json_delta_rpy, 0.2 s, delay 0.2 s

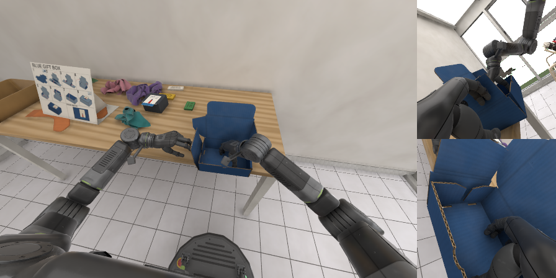R 467 -8 817, 1 0 -100, 79 61 1, 79, tips 15 0 124, 23 93 126, 6 95 125, -10 41 65, -22 39 59. L 436 174 877, 11 -69 -71, -10 71 -70, 52, tips 15 -14 124, 24 -82 125, 6 -79 125, -10 -40 66, -21 -39 60. Base. Head 10 45. Camera 98 16 1359, 66 12 -74, 17 -99 -1

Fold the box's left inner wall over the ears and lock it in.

{"right": {"position": {"x": 0.5, "y": -0.2, "z": -0.3}}, "left": {"position": {"x": 3.6, "y": -15.4, "z": 16.8}, "rotation": {"roll": 4.1, "pitch": 0.4, "yaw": -0.6}, "grip": 0.59, "thumb": {"thumb_x": 0.0, "thumb_y": 1.3, "thumb_z": 0.0}, "middle": {"middle_x": 0.0, "middle_y": -1.4, "middle_z": 0.0}}}
